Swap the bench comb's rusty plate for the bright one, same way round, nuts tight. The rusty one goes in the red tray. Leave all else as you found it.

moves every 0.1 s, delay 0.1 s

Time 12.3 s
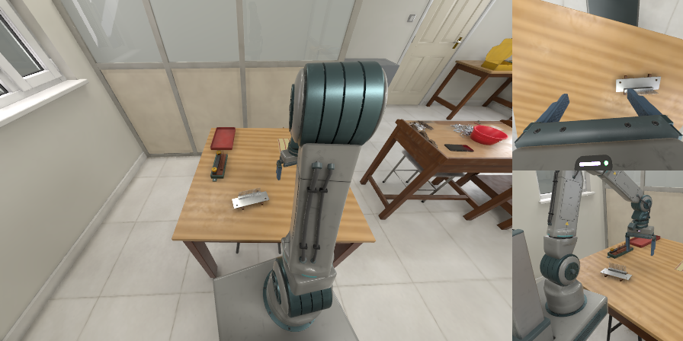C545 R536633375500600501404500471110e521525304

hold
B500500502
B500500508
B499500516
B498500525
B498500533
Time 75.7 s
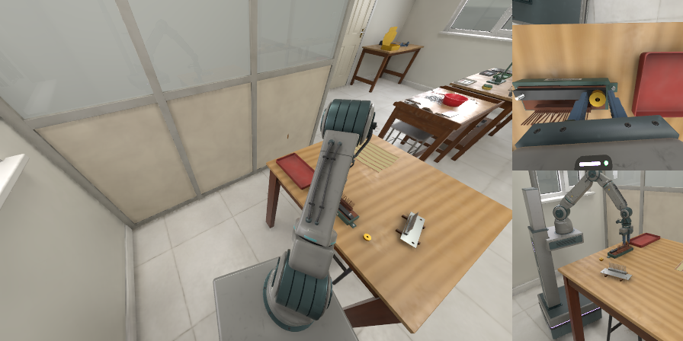C545 R588675386500600500465500594037e548552341

R500500500499561500500
R500500500499561500500
R500500500500561499500
R499500500500561499500
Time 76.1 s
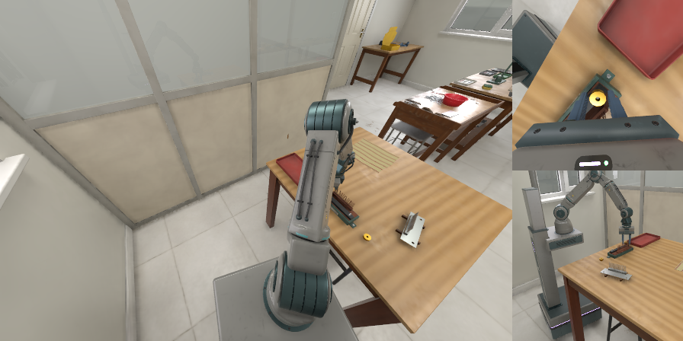C545 R588675386500600500539500592037e542554345

R500500500500561500500
R500500500500561500500
R501500499499561499500
R500500500499561499500
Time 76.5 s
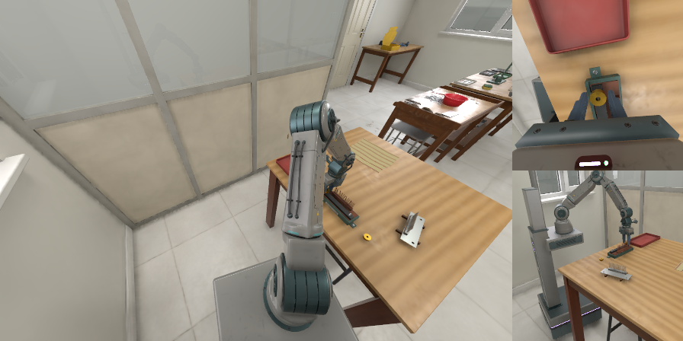C545 R588675386500600500598500519037e531558351

R500500500500561500500
R500500500500559500500
R500500500500550500500
R500500500500538499500
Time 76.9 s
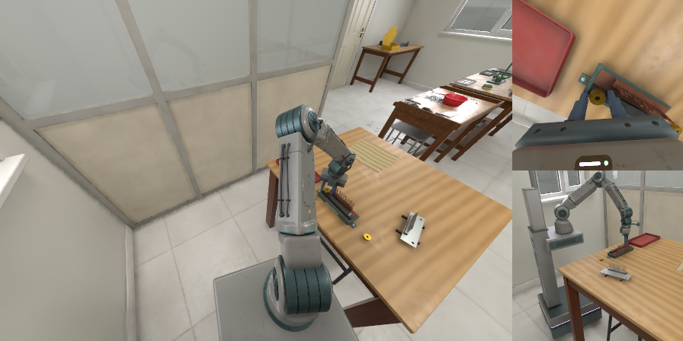C545 R588674386500600500586500448037e526562354

R500500500500521499500
R500500499500508500463
R500500500
hold
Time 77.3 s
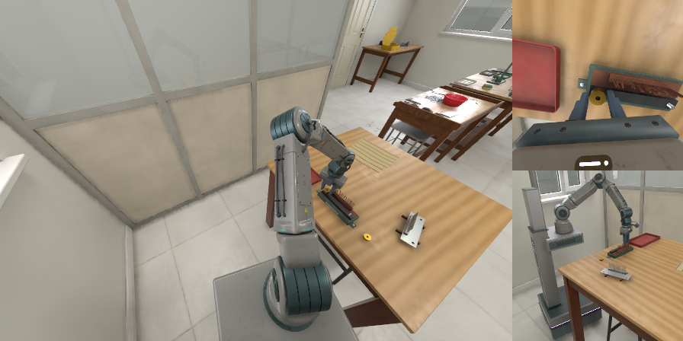C545 R588675385500600500569500427027e523565356

hold
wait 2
R500500500500486500500
R500499500500471500500
R500499500500456500500
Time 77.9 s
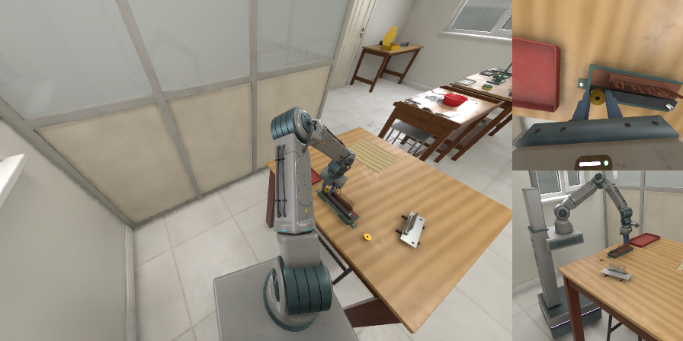C545 R588675385500600500573500432027e523564356

R500499500500446500500
R500498500500440501500
R499498500500439501500
R499498500500439500500
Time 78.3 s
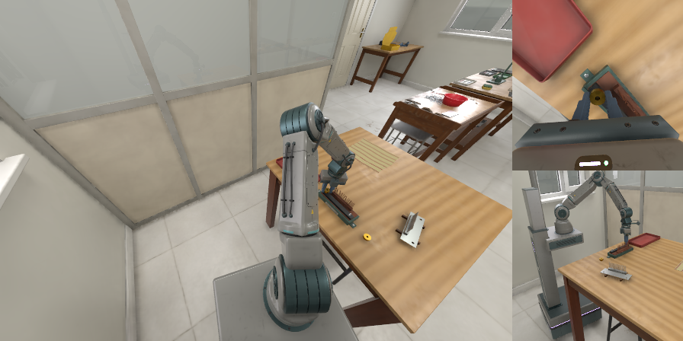C545 R588674385500600500600500508027e531558351

R499498500500439501500
R499498500500439501500
R498498500500439501500
R498498500500438501500
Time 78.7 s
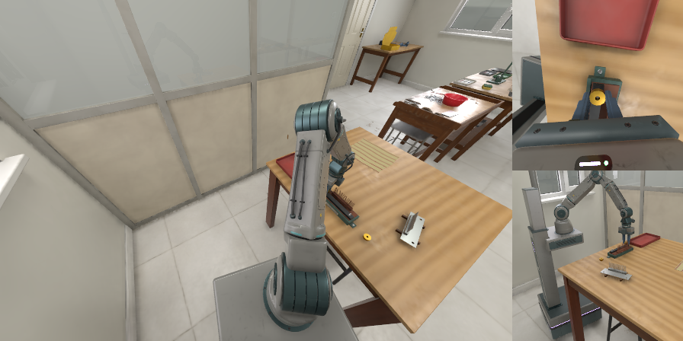C545 R589674386501600500559499581027e539554346

R497498500500438501500
R497498500500439501500
R497498499499439502500
R497498499499439501500
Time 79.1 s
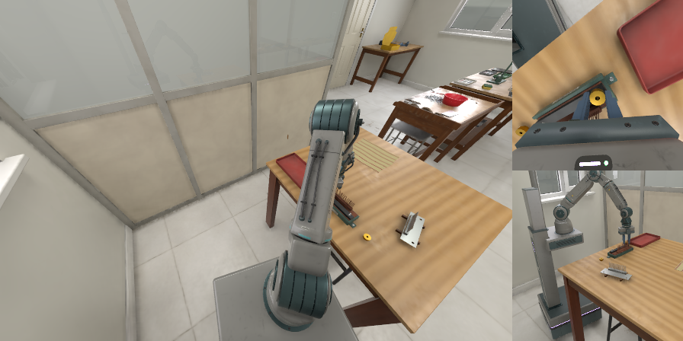C545 R588674386501600501477500597027e547552342

R497498499499439501500
R497498499499439501500
R498498499499439501500
R498498498499439501500
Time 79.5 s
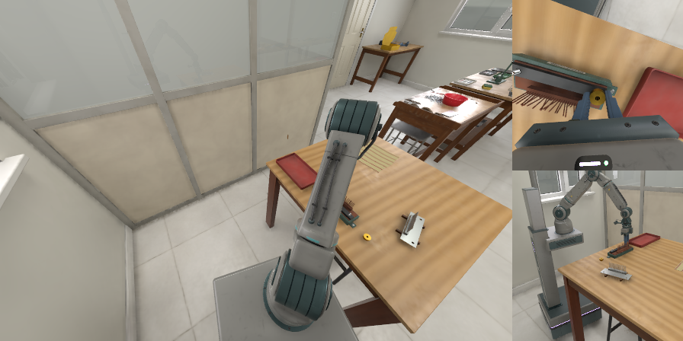C545 R588674386501600501416501554027e553551338

R499498498499439501500
R499498498499439501500
R499498498499439501500
R499498498499439501500
